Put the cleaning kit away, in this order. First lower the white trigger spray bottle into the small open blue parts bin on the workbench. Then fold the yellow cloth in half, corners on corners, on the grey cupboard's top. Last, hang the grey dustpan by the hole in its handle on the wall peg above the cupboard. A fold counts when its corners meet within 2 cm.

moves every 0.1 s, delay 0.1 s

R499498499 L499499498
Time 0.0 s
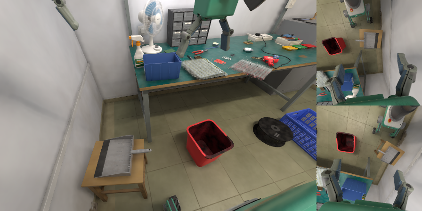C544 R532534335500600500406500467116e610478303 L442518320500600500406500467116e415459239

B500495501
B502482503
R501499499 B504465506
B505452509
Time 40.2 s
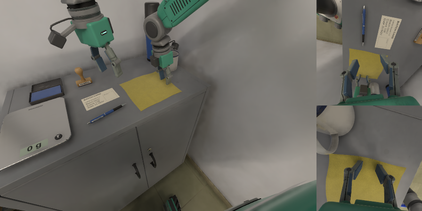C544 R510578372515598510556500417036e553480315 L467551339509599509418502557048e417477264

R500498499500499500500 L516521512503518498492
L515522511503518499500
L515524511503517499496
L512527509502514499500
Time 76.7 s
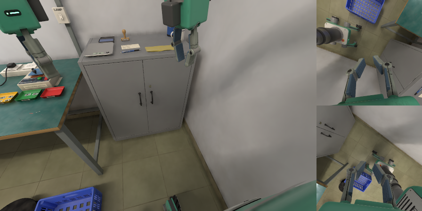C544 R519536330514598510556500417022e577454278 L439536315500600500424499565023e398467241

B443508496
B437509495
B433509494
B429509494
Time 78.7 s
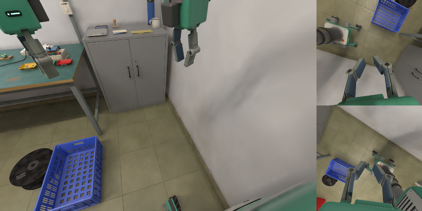C544 R519536330514598510556500417022e577454280 L439536316500600501424499565023e398467243

B500510500
B500516500
B500522500
B500527500
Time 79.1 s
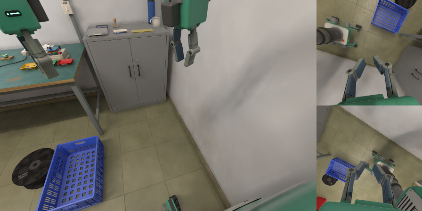C544 R518536330514599510556500417022e575454279 L439536315499600500424499565023e396467241

B499532500
B499536500
B499540500
B500545500
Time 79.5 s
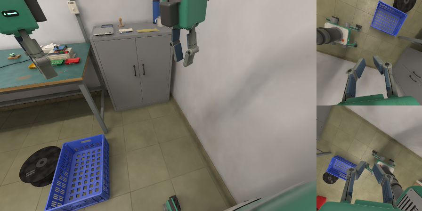C544 R518536330514598510556500417022e576454279 L438536315500600500424499565023e397467241

B500550500
B499555500
B499559500
B499563500
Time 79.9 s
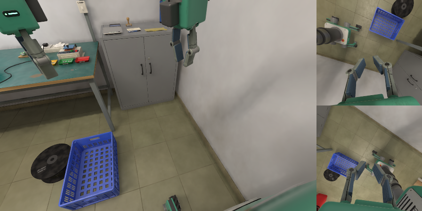C544 R518536330514599510556500417022e575454278 L438536315499600500424499565023e396467241

B499566500
B499569500
B499571500
B499573500
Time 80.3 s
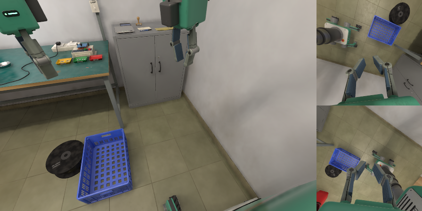C544 R518536330514598510556500417022e576454279 L439536315500600500424499565023e397467241

B499575500
B499577500
B499579500
B498580500
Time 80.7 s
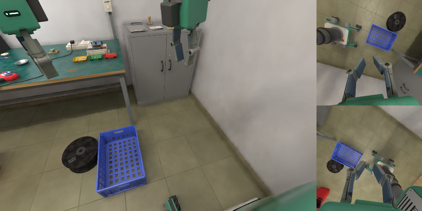C544 R519536330514598510556500417022e576454279 L439536315499600500424499565023e397467241

B498580500
B499580500
B499579501
B499579501
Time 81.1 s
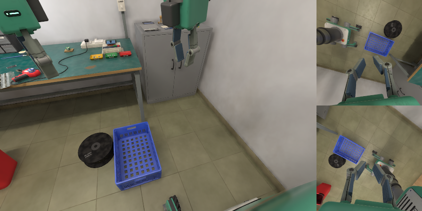C544 R519536330514598510556500417022e577454279 L439536315500600500424499565023e398467242

B499578500
B499577500
B499574500
B499572500
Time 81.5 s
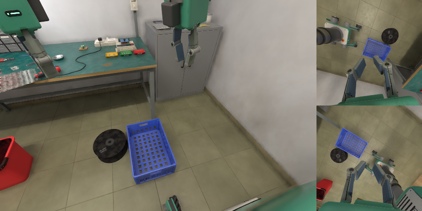C544 R519536330515598510556500417022e577454279 L439536315500600500424499565023e399467242

B499569500
B499566500
B499563500
B499560500
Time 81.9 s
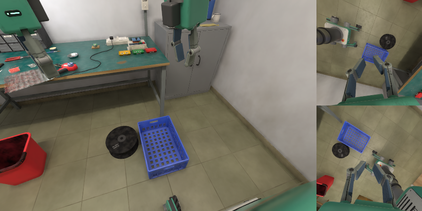C544 R519536330515598510556500417022e578454279 L439536315500600501424500565023e399467242

B499556500
B499551500
B499547500
B499542500
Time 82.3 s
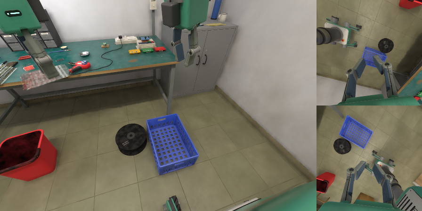C544 R519536330515598510556500417022e578454279 L439536315500600501424500565023e399467242

B500538500
B500533500
B500527500
B499522500
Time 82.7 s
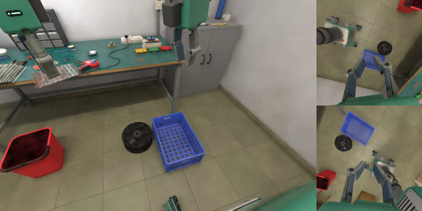C544 R520536330515598510556500417022e578454279 L440536315500600500424500565023e400467242

B499516500
B500511500
B500505500
B502504500
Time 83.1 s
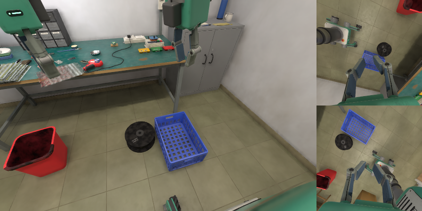C544 R520536330515598510556500417022e579454279 L440536316500600501424500565023e400467243

B505508501
B510516501
B514525502
B519532502
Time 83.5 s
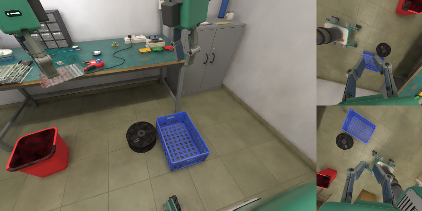C544 R519536330514599510556500417022e575454278 L439536315499600500424499565023e396467241

B524539503
B528545503
B531550504
B534554504
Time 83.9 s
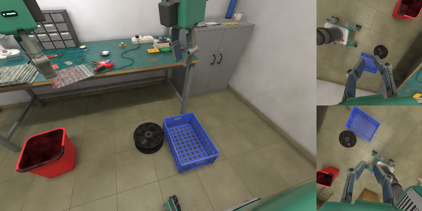C544 R518536330514598510556500417022e575454279 L438536315500600500424499565023e396467241

B536557504
B537560504
B538562505
B539564505
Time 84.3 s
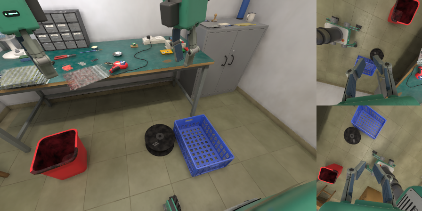C544 R518536330514598510556500417022e576454279 L439536315499600500424499565023e397467241

B539564505
B539563505
B538560505
B535557504
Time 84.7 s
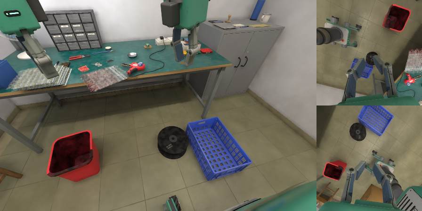C544 R519536330515598510556500417022e577454279 L439536315500600500424500565023e399467242

B532553504
B529548503
B527542503
B523536503
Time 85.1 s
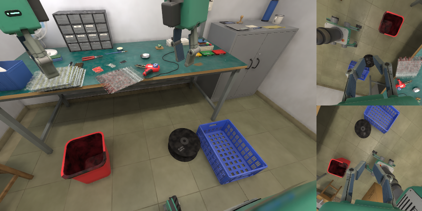C544 R519536330515598510556500417022e581454278 L439536315500600500424500565023e402467242

B518529502
B513521501
B508513501
hold
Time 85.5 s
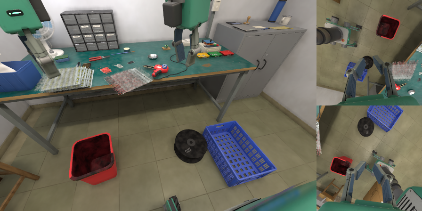C544 R520536330515598510556500417022e580454279 L440536315500600500424500565023e401467243

hold
hold
hold
hold
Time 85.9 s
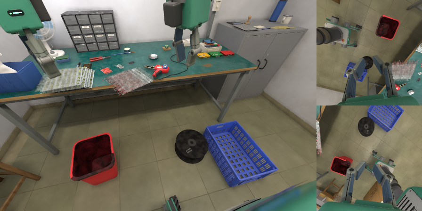C544 R520536330514598510556500417022e578454279 L440536315499600500424499565023e399467242

hold
hold
hold
hold
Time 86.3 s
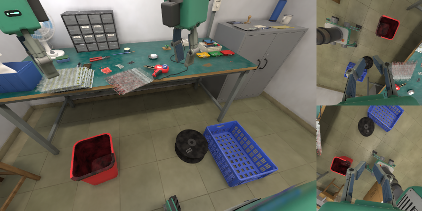C544 R519536330515598510556500417022e577454279 L439536315500600500424499565023e398467242

hold
B502503498
B508512493
B516526485
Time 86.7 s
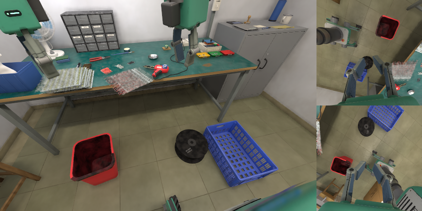C544 R519536330514599510556500417022e576454279 L439536315499600500424499565023e397467242

B524539477
B529548472
B533552470
B532550471
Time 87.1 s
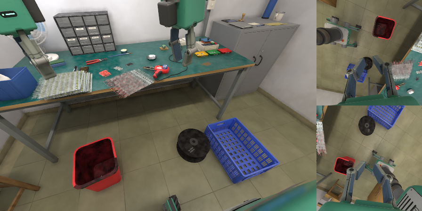C544 R517536330514598510556500417022e574454278 L437536315500600500424499565023e395468241

B529544473
B522534479
B515522486
B507509494
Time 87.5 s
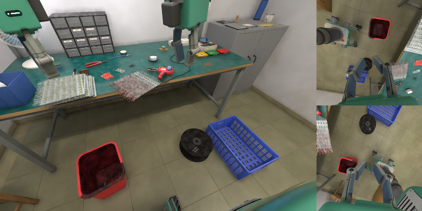C544 R520536330515598510556500417022e580454279 L440537315500600500424500565023e401467242

B502506498
B502513499
B504525498
B507537497
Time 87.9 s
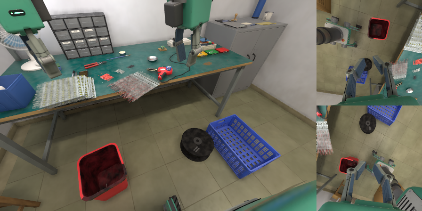C544 R519536330513599510556501417022e575454278 L439536315498600500424499565023e396467241

B508548497
B510555496
B512560495
B513564494
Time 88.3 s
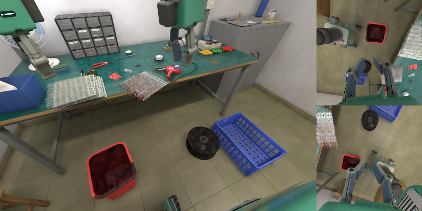C544 R517536329515598510556500417022e574454279 L437536315500600501424499565023e396468241

B514567494
B514569494
B514571494
B514571494
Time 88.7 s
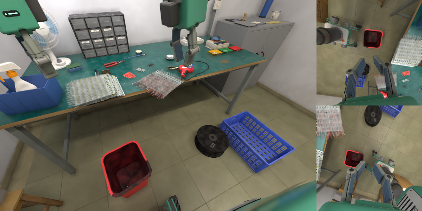C544 R519536330514598510556500417022e576454279 L439536315499600500424499565023e397467241

B513569495
B513565495
B512561495
B511553495
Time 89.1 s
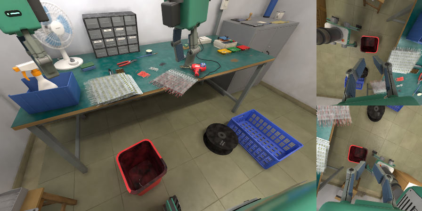C544 R519536330515598510556500417022e578454279 L439536315500600500424500565023e399467242

B508545496
B507537497
B505527498
B503517499
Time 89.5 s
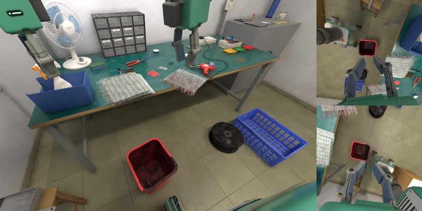C544 R520536330515598510556500417022e580454280 L440536316500600501424500565023e401467243

hold
hold
hold
hold
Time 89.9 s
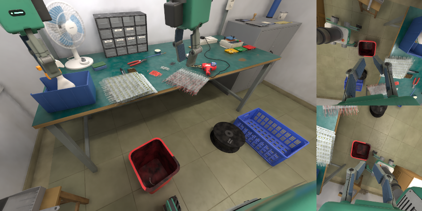C544 R520536330514598510556500417022e579454279 L440536316500600500424499565023e400467243

hold
hold
hold
hold
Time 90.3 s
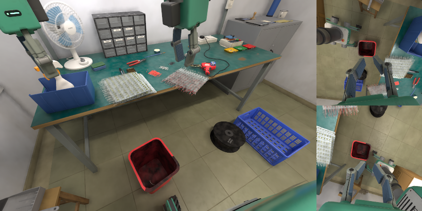C544 R519536330514598510556500417022e577454279 L439536315500600500424499565023e398467242

hold
hold
L495507495499494500500
L489518490498487500500
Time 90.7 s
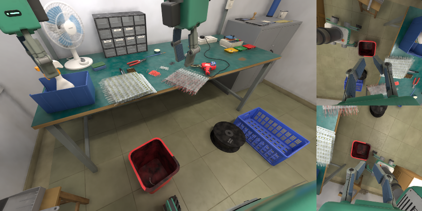C544 R519536330514598510556500417022e577454279 L439537315500600500422500563023e398467242

L481530485497480501500
L477537482497475501500
L474541479496472501500
L473542478496470501500e491504498
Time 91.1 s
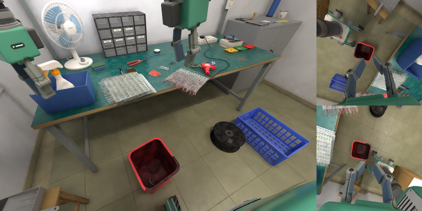C544 R519536330514598510556500417022e577454279 L431550309499600496408501539023e396467240

L473544478496469501500e492505501
L473545479496470501504e493506504
L473544479496470501500e493507506
L473543478496470500514
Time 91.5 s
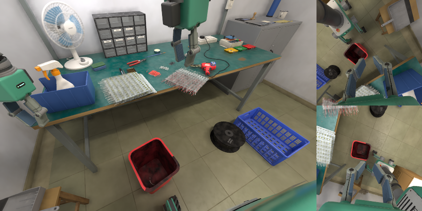C544 R519536330514598510556500417022e577454279 L419571300502599489400501492023e392469240

L473544478496470499500
L473544478496470498524
L473544479496470498500
L473544479496469498510
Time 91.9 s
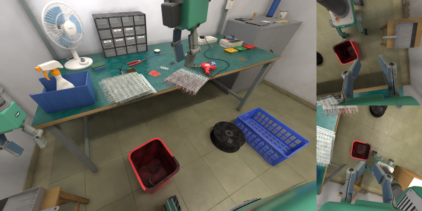C544 R519536330514598510556500417022e577454279 L407589291510598486413502451047e387474242

L473544479496469499500e481522509
L474543479497470498504
L474544479497470498500
L474544480498470497500
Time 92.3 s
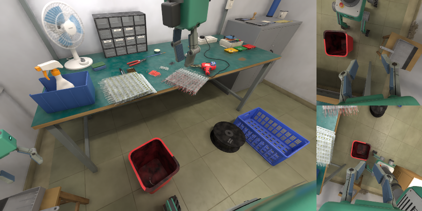C544 R519536330514598510556500417022e577454279 L396608283519597487442501419060e379484245

L474544480499470497500
L473543480499470496500
L474543480499471496500
L475545481500472497500
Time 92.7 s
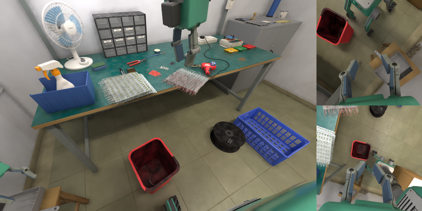C544 R519536330514598510556500417022e577454279 L387624276528596494475501403060e370494244

L478547483500475497500
L481548485500478497500
L485550488500482498500
L488552490500485499500e482551491
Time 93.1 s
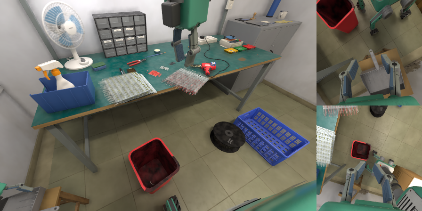C544 R519536330514598510556500417022e578454279 L377647269533594504512500401060e356516238

L492550494500490500500
L495546496500494500500
L499534499
L501523499
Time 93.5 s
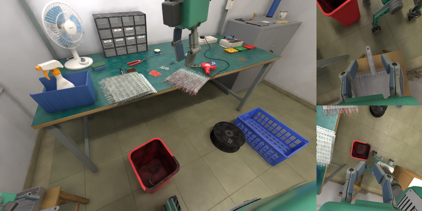C544 R519536330515598510556500417022e578454279 L375667267534594507522499403060e353535237

L501510500
L501502500
hold
hold
hold
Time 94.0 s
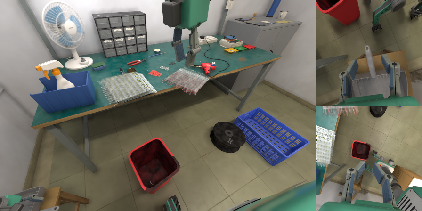C544 R519536330515598510556500417022e578454279 L375670267533594507522500403060e353538237

hold
L501497500
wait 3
L500506500
L500515500
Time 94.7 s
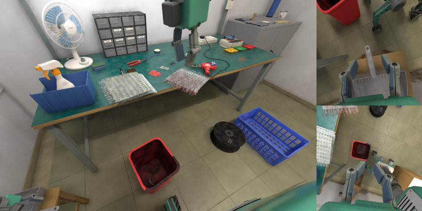C544 R519536330515598510556500417022e578454279 L375670268533594507522500403060e353538238

L500522501
L500525501
L500526501
L501525501501499500500
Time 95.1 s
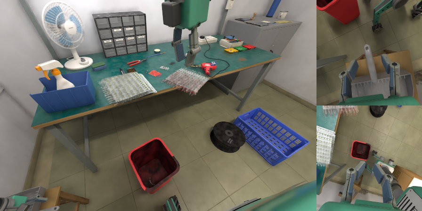C544 R519536330515598510556500417022e578454279 L375680268533594507522499402060e354549239

L501521501
L500515500
L500507500
hold
